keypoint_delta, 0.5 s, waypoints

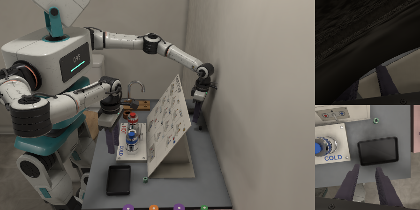R -146 691 795, 0 100 0, -22 0 -98, 37. L 215 774 1120, -6 100 2, -33 -1 -94, 34. Base. Camera 840, 2 53 85, 100 -3 0

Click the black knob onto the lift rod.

R500500500500500500500500500 L497517502551496476563496471 B500500500
